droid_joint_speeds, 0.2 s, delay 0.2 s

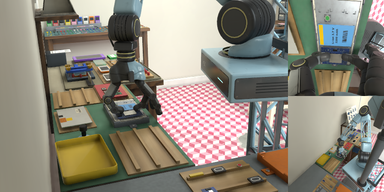R joints 51 41 58 144 -74 35 -124, 442 0 32, 0 0 -100, -97 -24 0, 31, tips 0 -28 159, 30 96 175, 0 26 160, -30 97 175. Torso joints 477. Base. Camera 428 1025 442, -4 -94 -33, -100 5 -4

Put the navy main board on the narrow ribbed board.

[0.06, -0.05, 0.08, 0.00, 0.11, 0.02, -0.09, 0.89, 0.000, 0.000, 0.000, 0.000, 0.000, 0.000, 0.000, 0.000, 0.000, 0.000, 0.000, 0.000, 0.000, 0.000, 0.000, 0.00]
